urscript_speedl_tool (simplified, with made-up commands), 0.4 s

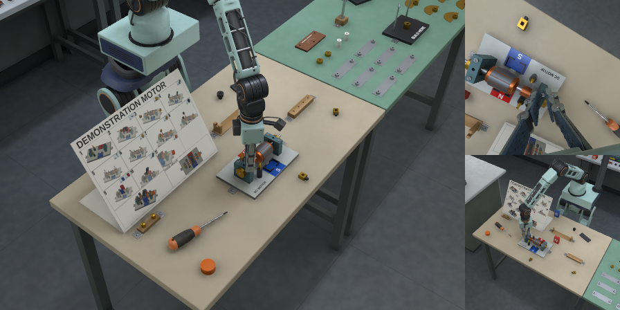R 51 1212 1183, -1 100 1, 10 1 -99, 16. Base. Camera 1301, 0 71 71, 100 0 0

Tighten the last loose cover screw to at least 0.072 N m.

speedl(in_tool([0.001, 0.002, 0.001, -0.01, 0.00, -2.14]), a=5)
rq_move(226)
set_base([0.000, 0.000, 0.000])
